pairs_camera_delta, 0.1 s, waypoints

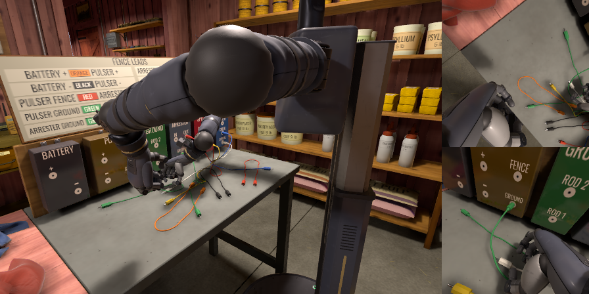R -202 148 979, -22 97 -5, -82 -16 55, 17, tips 17 25 106, 17 69 108, 6 43 74, -10 40 66, -22 39 60. L -157 75 665, 49 22 84, 37 -93 3, 17, tips 17 -25 107, 17 -69 108, 7 -44 75, -10 -41 66, -21 -39 59. Base. Camera 471, -2 -95 -31

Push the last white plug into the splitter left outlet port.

R: position x=-12 y=+28 z=+3 rotation rx=+0.5 ry=+4.9 rz=+1.6 grip=+1 thumb thumb_x=+1 thumb_y=+0 thumb_z=+0 index index_x=+0 index_y=+0 index_z=+0 middle middle_x=+0 middle_y=+0 middle_z=+0 ring ring_x=+0 ring_y=+1 ring_z=+0 little little_x=+0 little_y=+0 little_z=+0 | L: position x=+0 y=+0 z=+1 grip=+1 thumb thumb_x=+0 thumb_y=+0 thumb_z=+0 index index_x=+0 index_y=+0 index_z=+0 middle middle_x=+0 middle_y=+0 middle_z=+0 ring ring_x=+0 ring_y=+0 ring_z=+0 little little_x=+0 little_y=+0 little_z=-1 | base forward=+0 left=+0 turn_left=+0.0
